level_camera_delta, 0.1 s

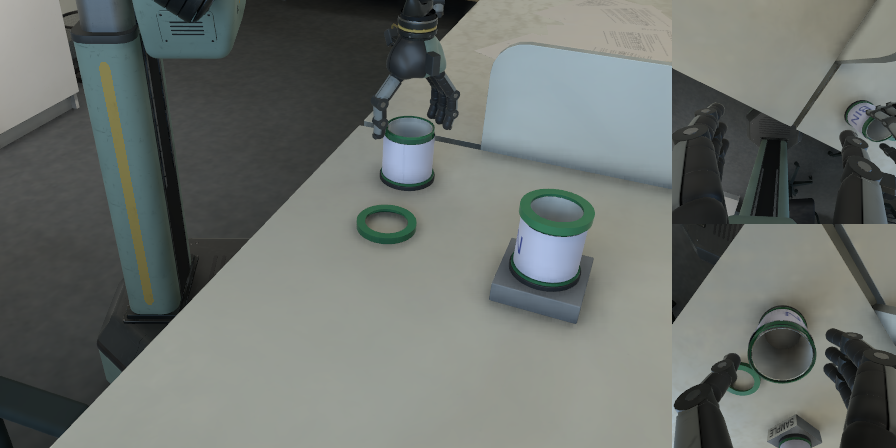R 123 519 1050, 0 100 0, 89 0 45, 99, tips 0 -61 145, 23 55 146, 0 56 147, -23 55 147. L 177 387 1298, 0 100 0, 0 0 -100, 126, tips 0 76 145, 23 -74 147, 0 -74 147, -23 -74 147. Camera 622, 0 57 82, 100 0 0

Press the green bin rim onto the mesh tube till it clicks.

R500473500500500500509t500496500i500506500m500504500r500506500 L500500500500500500500
